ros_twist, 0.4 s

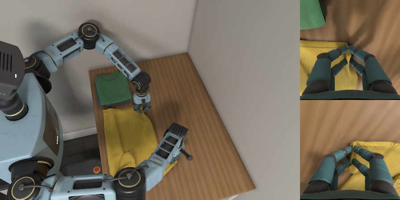R 562 -117 18, 0 -1 -100, -86 -50 1, 0, tips 18 -2 131, 19 14 131, -19 11 131, -19 -4 132. L 488 171 22, 0 0 -100, 100 -2 0, 0, tips 19 2 132, 19 -13 131, -19 -12 131, -19 4 132. Base. Camera 349 -473 1033, 15 55 -82, 97 -26 1

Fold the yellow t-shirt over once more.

right_twist: {linear: {x: -0.017, y: 0.001, z: 0.039}, angular: {x: -0.14, y: -0.01, z: -0.10}}
right_gripper: {position: 0.000}
right_thumb: {thumb_x: 0.000, thumb_y: 0.000, thumb_z: 0.000}
right_index: {index_x: 0.000, index_y: 0.000, index_z: 0.000}
right_middle: {middle_x: 0.000, middle_y: 0.000, middle_z: 0.000}
right_ring: {ring_x: 0.000, ring_y: 0.000, ring_z: 0.000}
left_twist: {linear: {x: -0.004, y: 0.001, z: 0.011}, angular: {x: 0.00, y: 0.00, z: 0.00}}
left_gripper: {position: 0.000}
left_thumb: {thumb_x: 0.000, thumb_y: 0.000, thumb_z: 0.000}
left_index: {index_x: 0.000, index_y: 0.000, index_z: 0.000}
left_middle: {middle_x: 0.000, middle_y: 0.000, middle_z: 0.000}
left_ring: {ring_x: 0.000, ring_y: 0.000, ring_z: 0.000}
cmd_vel: {linear: {x: 0.000, y: 0.000}, angular: {z: 0.000}}
